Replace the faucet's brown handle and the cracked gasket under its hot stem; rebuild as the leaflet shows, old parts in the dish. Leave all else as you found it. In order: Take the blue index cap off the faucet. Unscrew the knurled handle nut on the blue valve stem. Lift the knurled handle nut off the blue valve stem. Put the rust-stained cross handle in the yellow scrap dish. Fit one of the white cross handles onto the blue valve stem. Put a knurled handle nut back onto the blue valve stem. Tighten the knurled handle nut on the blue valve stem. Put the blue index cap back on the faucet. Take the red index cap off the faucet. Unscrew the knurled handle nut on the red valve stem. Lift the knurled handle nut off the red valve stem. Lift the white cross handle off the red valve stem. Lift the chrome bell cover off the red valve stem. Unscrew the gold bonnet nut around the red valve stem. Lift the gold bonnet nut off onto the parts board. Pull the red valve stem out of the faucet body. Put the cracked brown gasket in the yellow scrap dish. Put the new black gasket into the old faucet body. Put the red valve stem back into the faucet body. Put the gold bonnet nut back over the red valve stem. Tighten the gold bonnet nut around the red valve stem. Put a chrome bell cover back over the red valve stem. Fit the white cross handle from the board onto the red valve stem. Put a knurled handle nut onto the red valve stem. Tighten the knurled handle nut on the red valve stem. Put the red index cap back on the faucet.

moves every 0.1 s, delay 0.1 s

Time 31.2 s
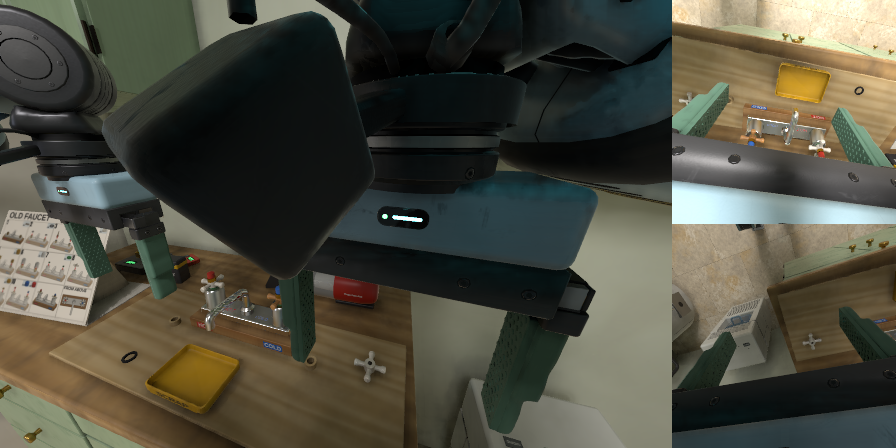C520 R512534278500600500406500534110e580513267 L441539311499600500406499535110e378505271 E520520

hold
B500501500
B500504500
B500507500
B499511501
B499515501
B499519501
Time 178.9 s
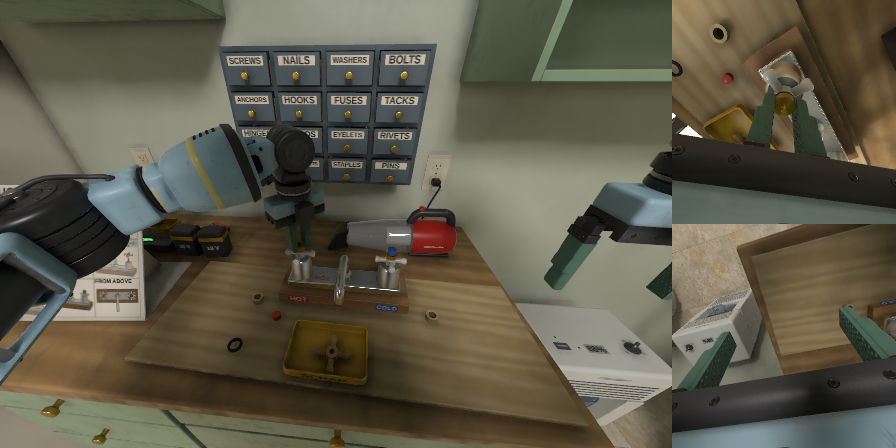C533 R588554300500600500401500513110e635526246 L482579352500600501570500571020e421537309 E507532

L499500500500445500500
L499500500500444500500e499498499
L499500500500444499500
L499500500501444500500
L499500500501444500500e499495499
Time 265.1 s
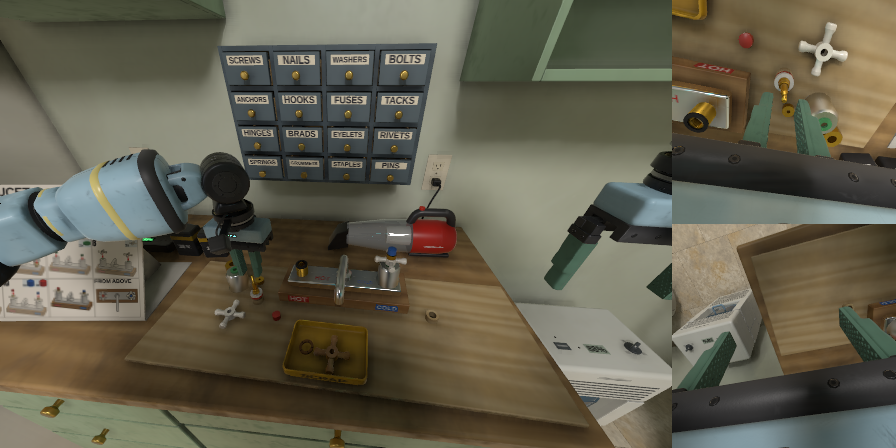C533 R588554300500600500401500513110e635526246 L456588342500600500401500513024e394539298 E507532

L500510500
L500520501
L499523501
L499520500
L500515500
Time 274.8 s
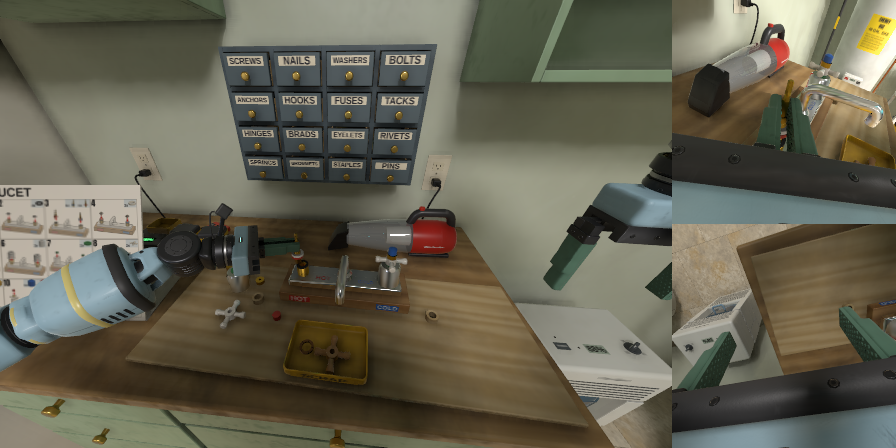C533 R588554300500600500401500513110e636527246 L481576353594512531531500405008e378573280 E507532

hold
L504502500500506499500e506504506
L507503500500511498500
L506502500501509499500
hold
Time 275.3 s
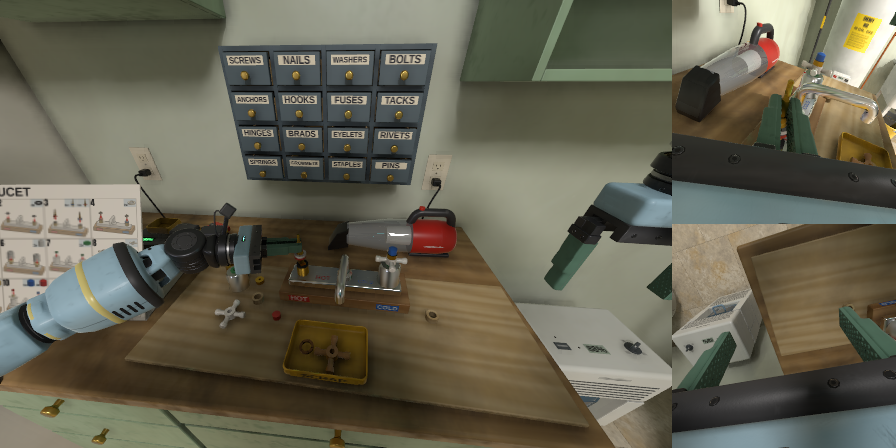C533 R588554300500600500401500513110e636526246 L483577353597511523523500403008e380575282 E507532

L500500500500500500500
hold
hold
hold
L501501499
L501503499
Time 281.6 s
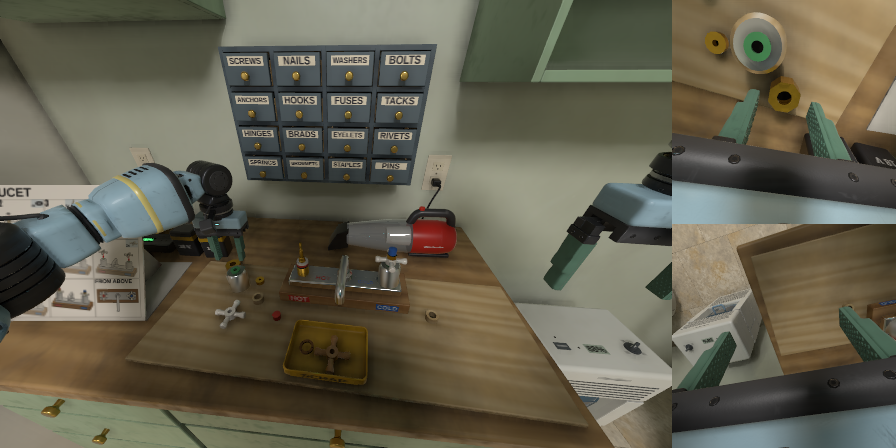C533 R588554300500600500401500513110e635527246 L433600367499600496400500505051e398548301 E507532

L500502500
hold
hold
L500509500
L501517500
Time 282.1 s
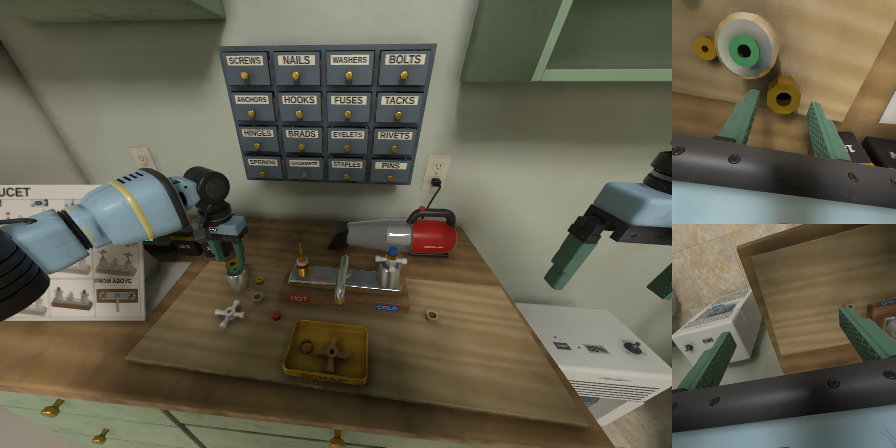C533 R588554300500600500401500513110e635526246 L432602367500600500401500513051e396548300 E507532

L501518500
L500511501
L499505500
L500502500
hold
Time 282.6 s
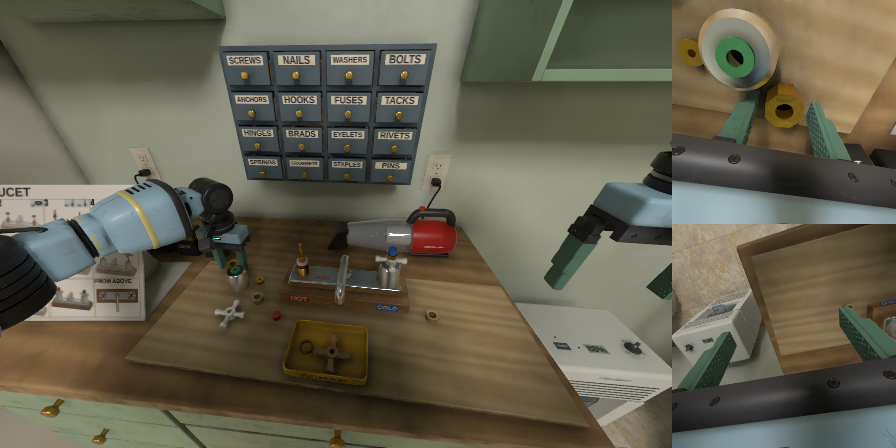C533 R588554300500600500401500513110e635526246 L432608367500600500401500513051e396551300 E507532

L500500500500500500460
L500500500500500500460
L500500500500500500460
L500500500500500500490
L500500500500500500490
L500500500500500500490
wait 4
L500497500
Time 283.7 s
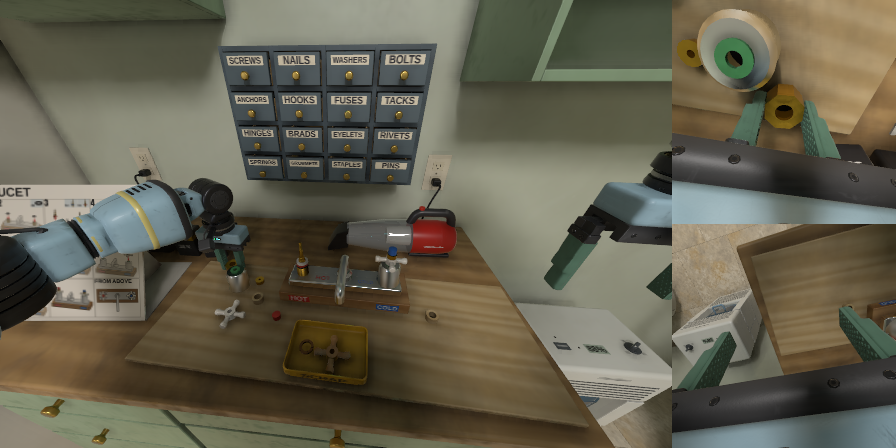C533 R588554300500600500401500513110e635526246 L432609367500600500401500513037e396551300 E507532

L500492500500499500500
L502482500500493500500
L503473499500486500500
L507465498500483500500
L511462496500483500500
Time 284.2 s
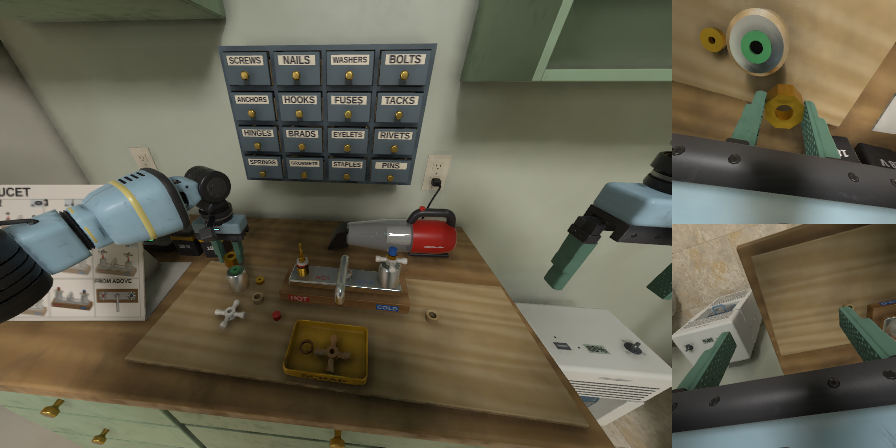C533 R588554300500600500401500513110e635526246 L433600367500600500400500499037e396548300 E507532

L517463495500482501500e507480502
L521466494500482500500
L525469493500483500500
L528472492500483500500
L530475492500482500500
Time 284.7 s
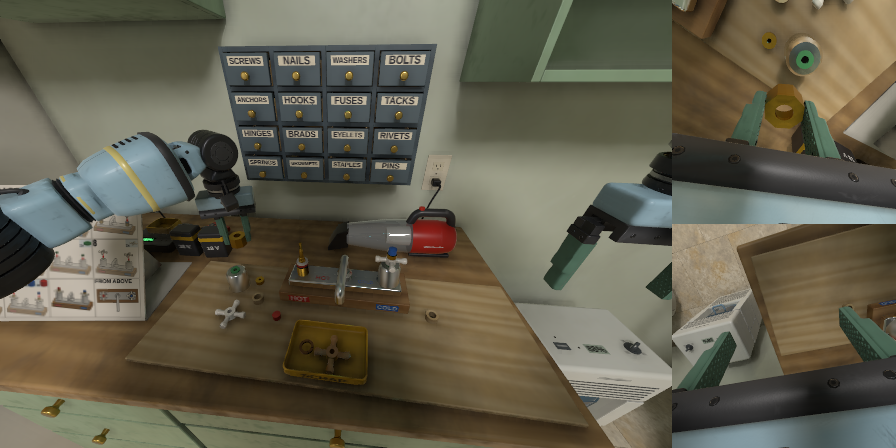C533 R588554300500600500401500513110e635526246 L444581364500600500406500467037e400540302 E507532

L533477491500482500500
L535481490500482500500
L536484490500483500500e519487505
L537487490500483500500
L537489489500482500500
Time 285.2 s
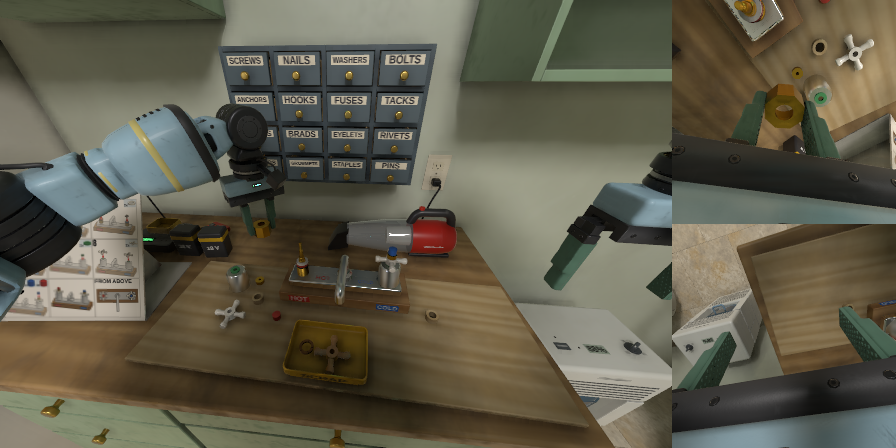C533 R588554300500600500401500513110e635526246 L463570359500600500422500438037e410533305 E507532

L536494490500482499500
L533498491500483499500
L525503493500483500500
L517506495501483500500
L508505497501489500500
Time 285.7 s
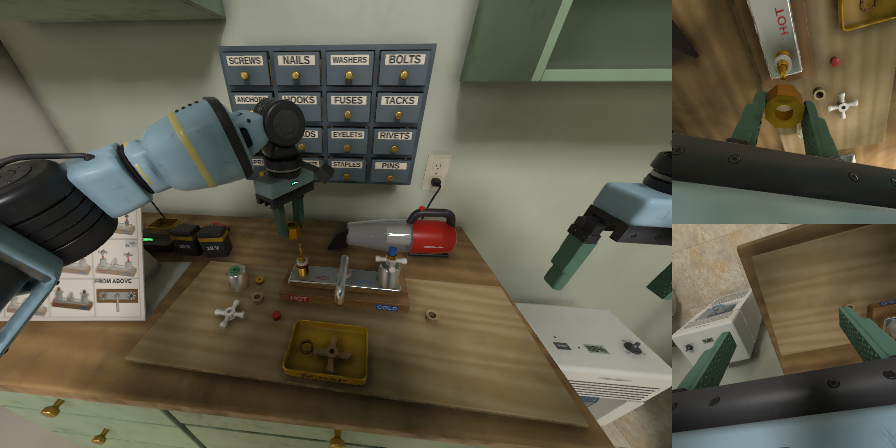C533 R588554300500600500401500513110e635526246 L479569354500600500446499416037e420531308 E507532

hold
hold
hold
L504503499
L508508498499499500500
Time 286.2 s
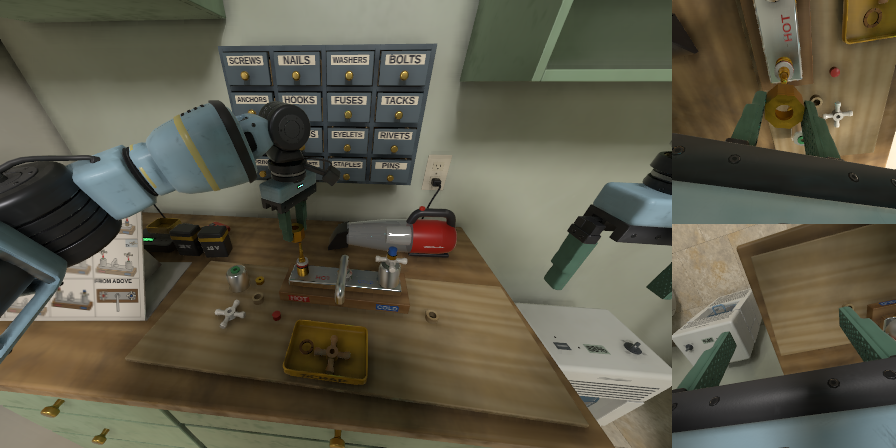C533 R588554300500600500401500513110e635526246 L481570353500600500452500412037e421532308 E507532

L506514498500495500500
L502518499500490500500e497505500
L500522500500487500500
L500523500500487500500
L500521500500487500500
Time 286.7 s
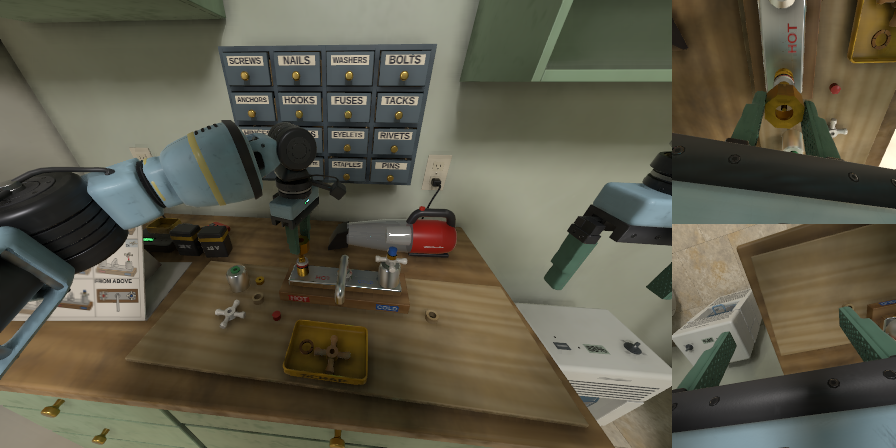C533 R588554300500600500401500513110e636526246 L483579353500600500466500406037e422535309 E507532

L500516500500488500500
L500508500500492499500
hold
hold
L500500500
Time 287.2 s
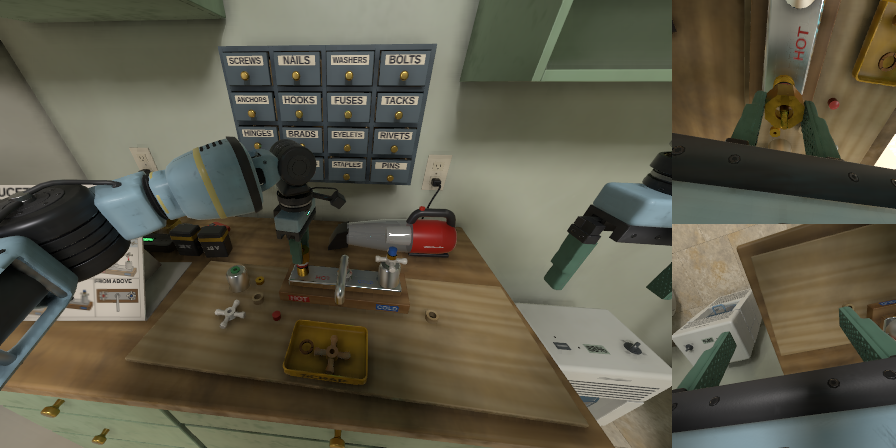C533 R588554300500600500401500513110e635526246 L483585353500600499480500402037e421538309 E507532

hold
L500502500
L500504500
L500506500
L500506500
L500505500
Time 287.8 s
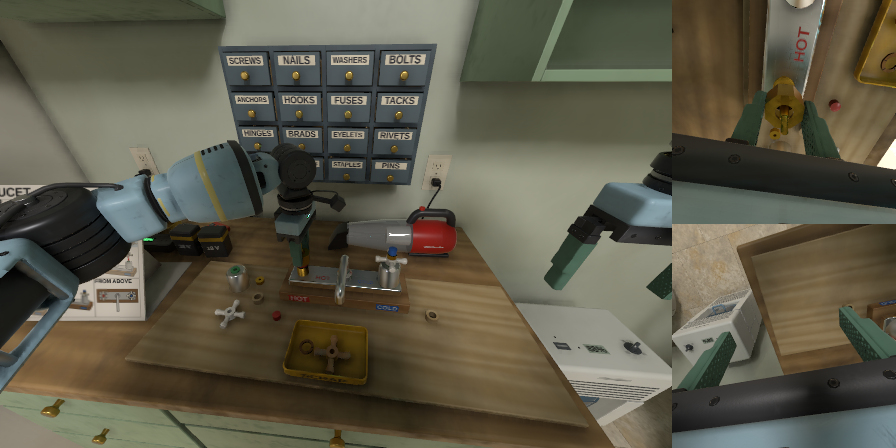C533 R588554300500600500401500513110e635526246 L483587353500600499480499402037e420539309 E507532

L500505500
L500505500
L500505500
L500505500
hold
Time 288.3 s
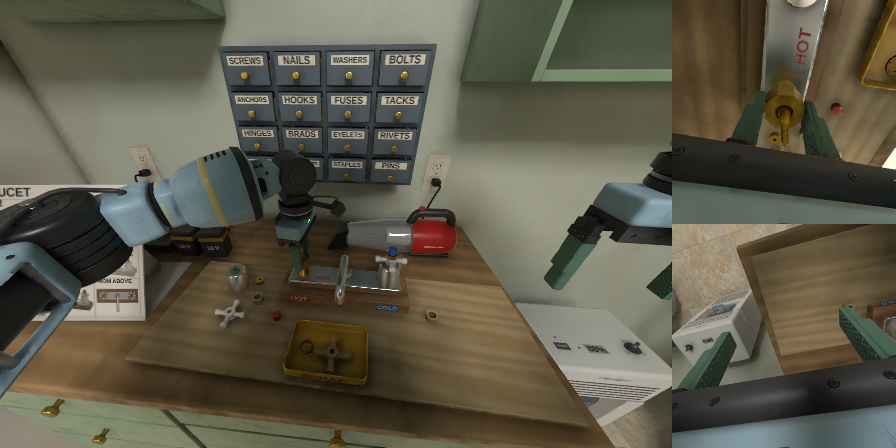C533 R588554300500600500401500513110e635526246 L482590353500600499480500402038e420541309 E507532

hold
L500500500500523500500
L500500500500546500500e500499500
L501500500500555500500
L501500499500555500500
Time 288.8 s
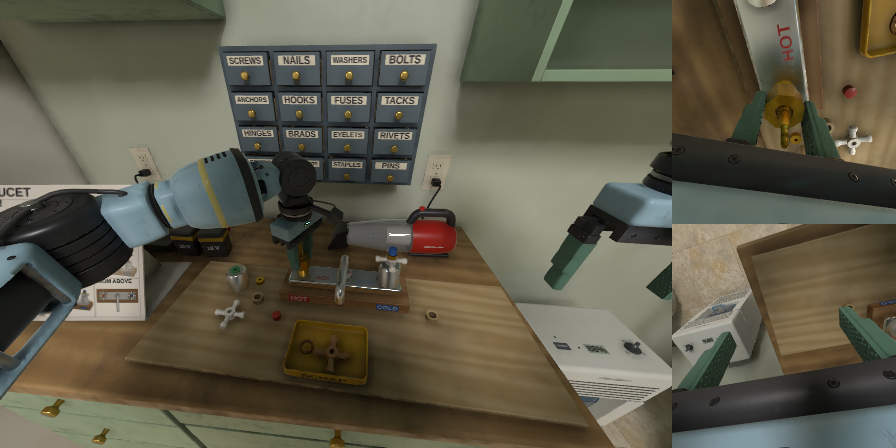C533 R588554300500600500401500513110e635526246 L482590353500600500440500420037e420541309 E507532

L501500499500556500500e501502501
L501500499500556501500
L501500499500556501500e501499500
L501500499499556501500
L500500499499555501500
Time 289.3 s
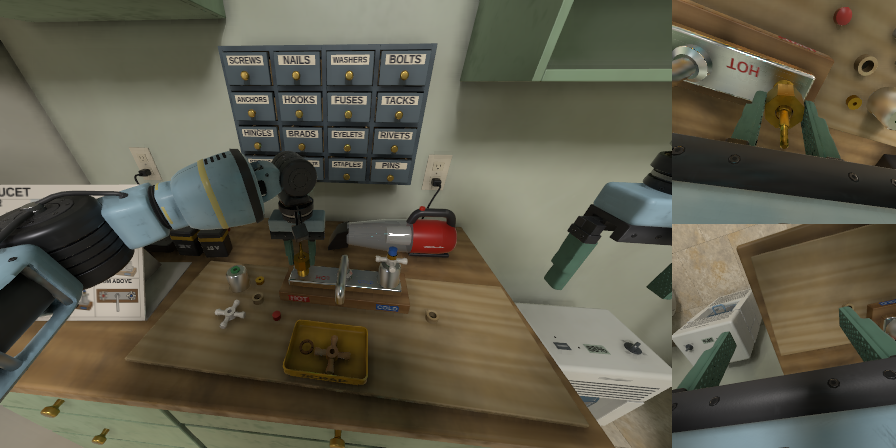C533 R588554300500600500401500513110e636527246 L483591353500600500401500511037e420542309 E507532

L500500499499555501500e502501501
L500500499499556501500
L500500499499556501500
L500500499500555501500e502499501
L500500499500555501500
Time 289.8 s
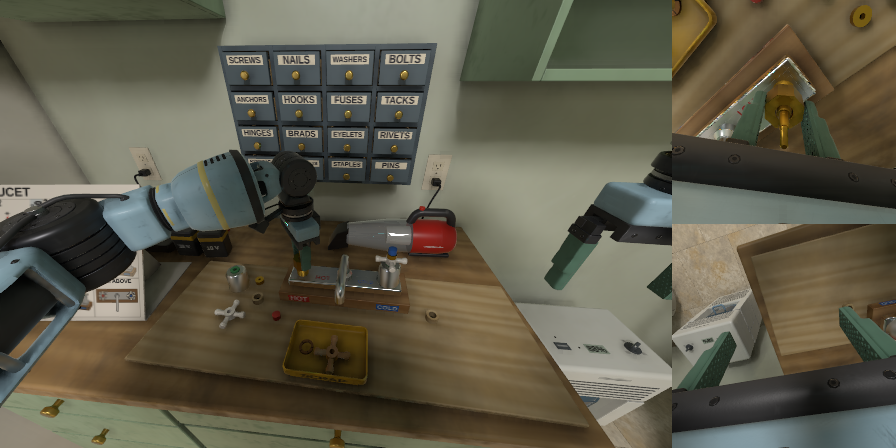C533 R588554300500600500401500513110e635526246 L483590353500600500459500591038e420543309 E507532

L500500499499556501500
L500500500499556501500e500500499
L500500500499556501500
L500500500499555501500
L500500500499555501500e501500500
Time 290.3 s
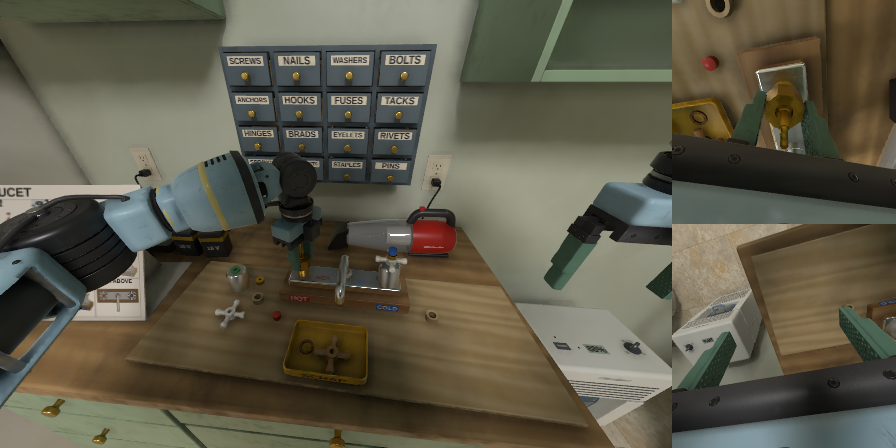C533 R588554300500600500401500513110e635526247 L483591353500600500558500581038e420543310 E507532

L500500500499555501500
L500500500499555501500
L500500500499548501514e501499500
L500500500500510501508
L500500500500468501500
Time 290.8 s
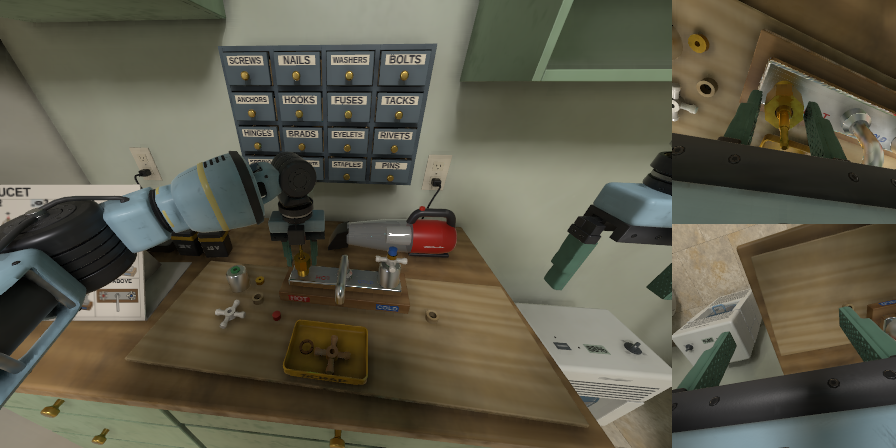C533 R588554300500600500401500513110e635526246 L483590353501600500600499504051e420544309 E507532

L500500500500448500500
L500500500500445500500e501497500
L500500500500444500500
L500500500500444500500
L500501500500445500500e500499500
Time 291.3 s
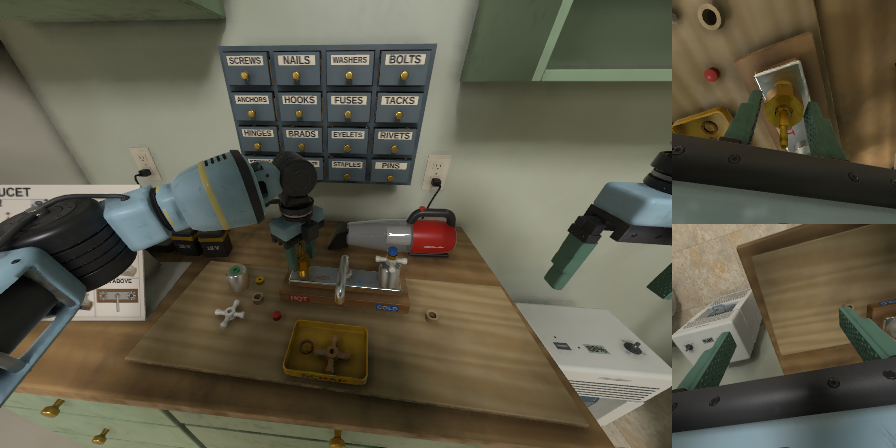C533 R588554300500600500401500513110e635526246 L483590353500600500554500584046e420543309 E507532

L500500500501445500500
L500499500501444500500
L500499500500444500500e501498500
L500500500500445500500
L500500500501445500500
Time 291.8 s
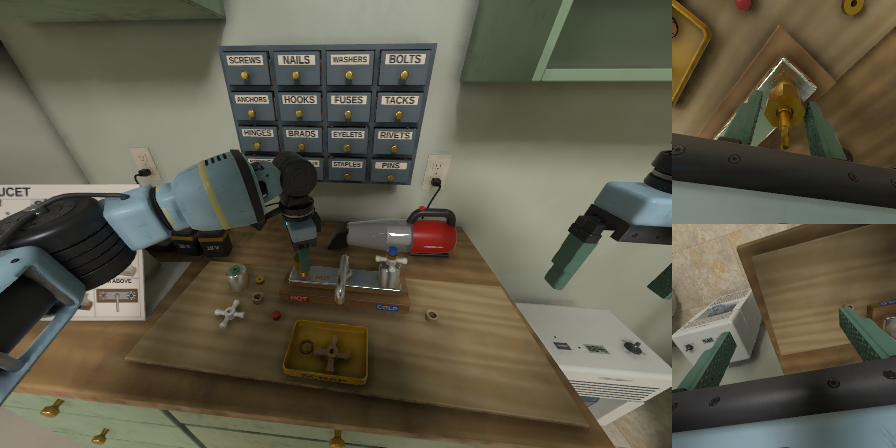C533 R588554300500600500401500513110e635526246 L483590353500600500455500589046e420543309 E507532

L500501500501444500500e500498500
L500500500500444499500
L500499500500445499500
L499500500500444500500e500497500
L500500500501445500500
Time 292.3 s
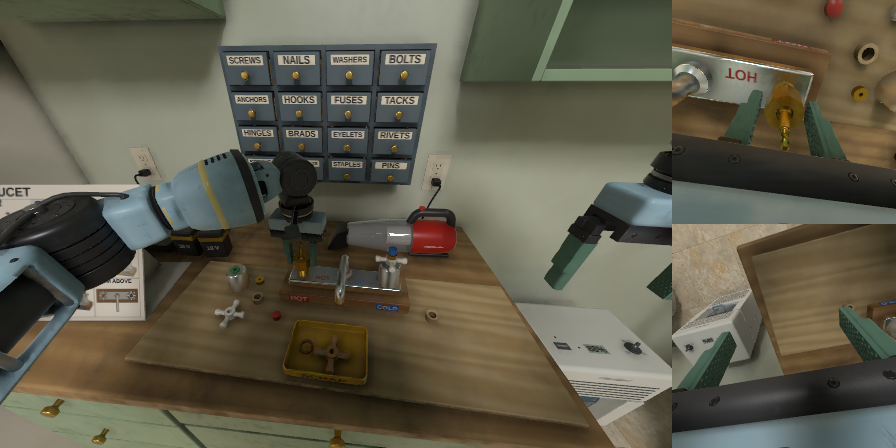C533 R588554300500600500401500513110e635526246 L483590353500600500400500506046e420542309 E507532

L500499500501444500500
L500500500500445500500e501499500
L500500500500445500500
L500500500501444500500e499496499
L500501500501444500500
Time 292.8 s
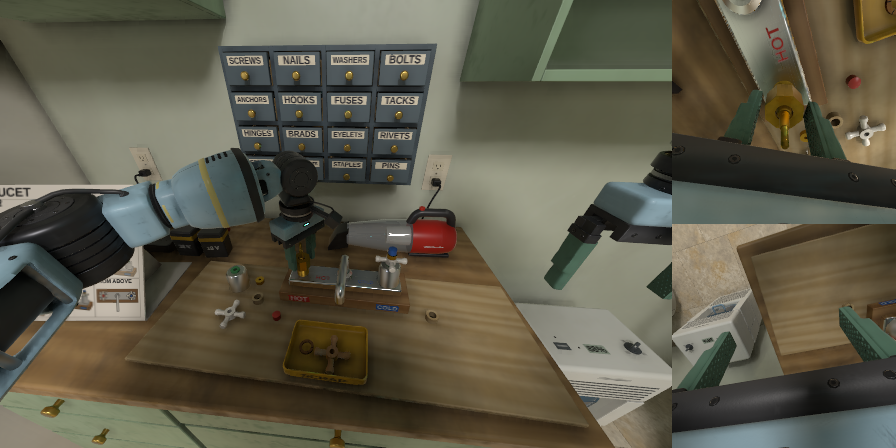C533 R588554300500600500401500513110e635526246 L483590353500600500444500417046e420541309 E507532

L500500500501445499500
L500500500501448499500e501498501
L500500500500467500500
hold
hold
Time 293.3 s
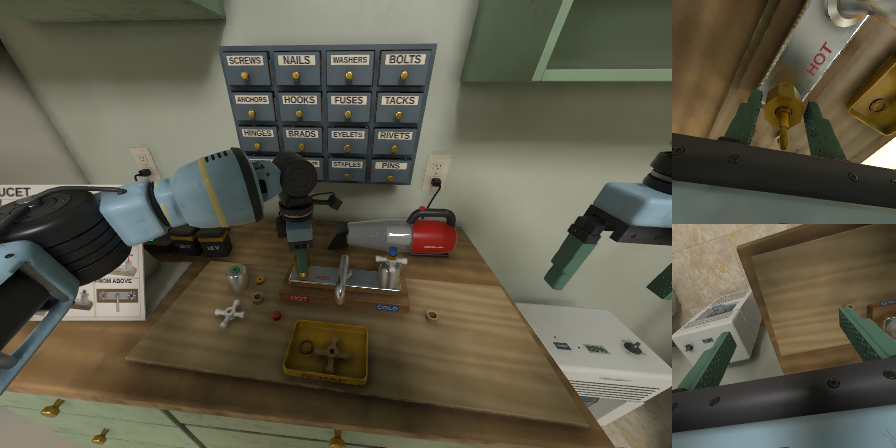C533 R588554300500600500401500513110e635526246 L483590353500600500522500402046e420540309 E507532

L500499500500500500500
hold
L500500500500504500460
L500500500500523500460
L500500500500544500460
L500500500499554500490e500501500
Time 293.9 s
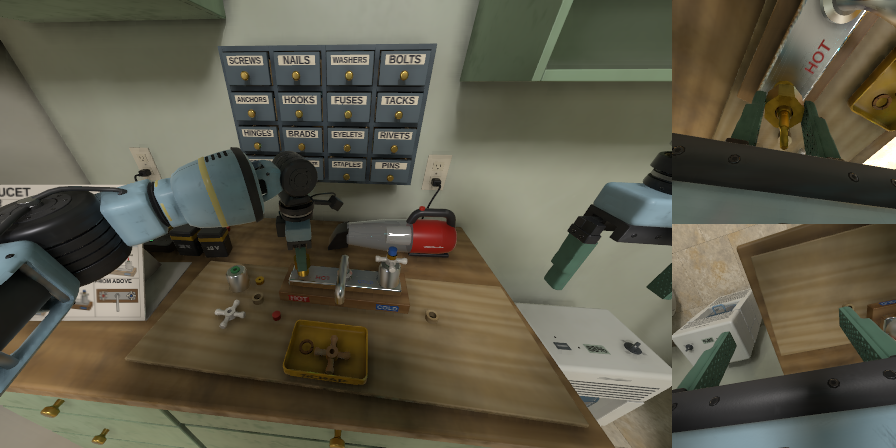C533 R588554300500600500401500513110e635526246 L483590353500600500508500400038e420540309 E507532

L500500500499556500490
L500500500499556500490
L500500500499556500500e500501500
L500500500499555500500
L500500500499555501500
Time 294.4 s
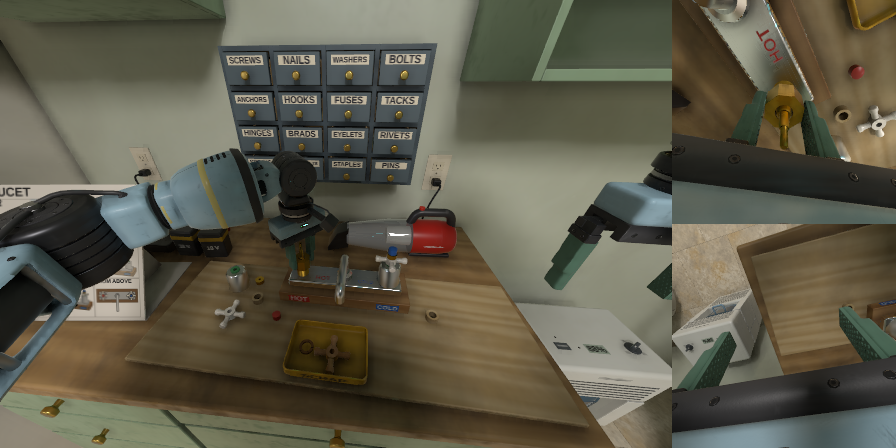C533 R588554300500600500401500513110e636526246 L483590353500600500419500442038e420541309 E507532

L500500500499556501500e501501500
L500500500499556501500
L500500500499556501500
L500500500499556501500e503499501
L500500500500555501500
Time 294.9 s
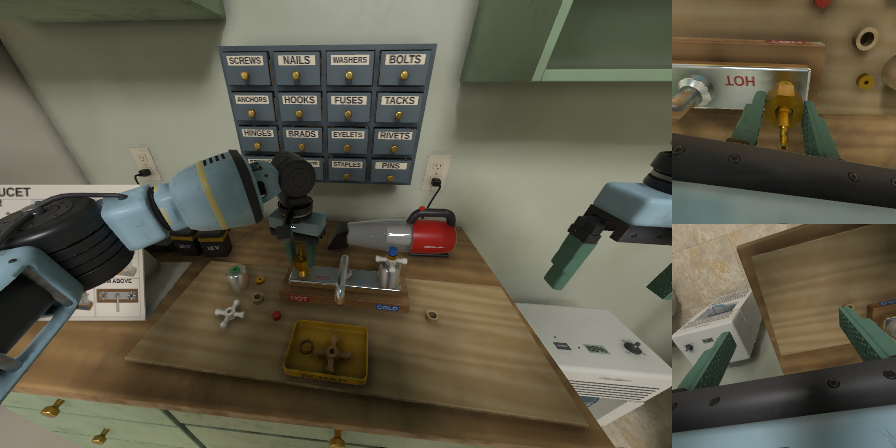C533 R588554300500600500401500513110e635526246 L483590353501600500409501541038e420543309 E507532

L500500500500556501500
L500500500500556501500e501499500
L500500500500555501500
L500500500500555501500
L500500500500556501500
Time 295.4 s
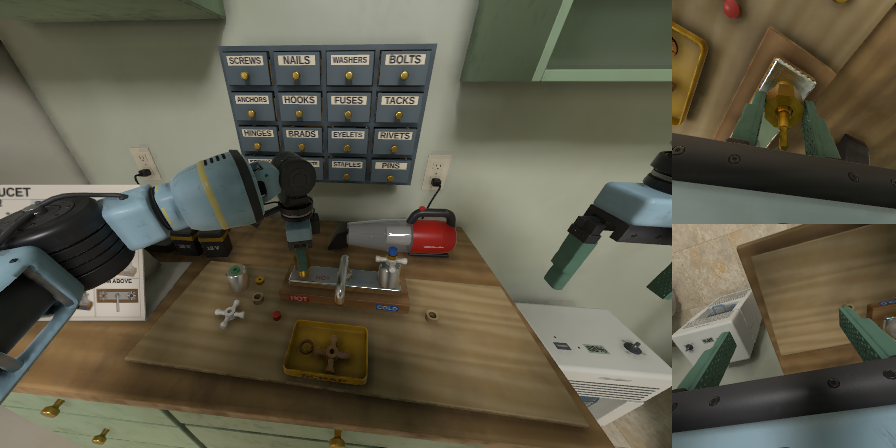C533 R588554300500600500401500513110e635526246 L483591353501600500489500599038e420543309 E507532

L500500500500556501500e501499500
L500500500500556501500
L500500500500556501500
L500500500500556500500e499500500
L500500500499555500500
